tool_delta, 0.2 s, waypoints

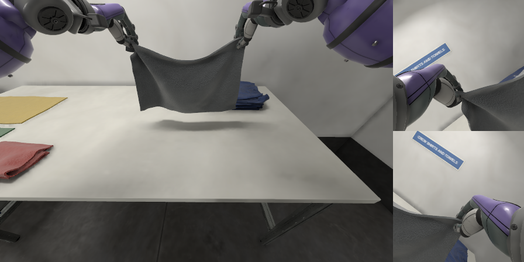R 135 57 491, -10 82 56, -14 -57 81, 0, tips 17 43 123, 21 57 125, 4 55 125, -12 53 122. L -200 57 490, 13 77 63, -15 64 -75, 0, tips 14 -44 121, 21 -57 125, 4 -57 125, -13 -52 122. Base. Head 0 40. Camera 1169, 0 65 76, 100 0 0

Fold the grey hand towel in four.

R500500500t501515493i499491497m501496498r500500500 L500501500t504489495i500510496m500505498r500500500 B500534500
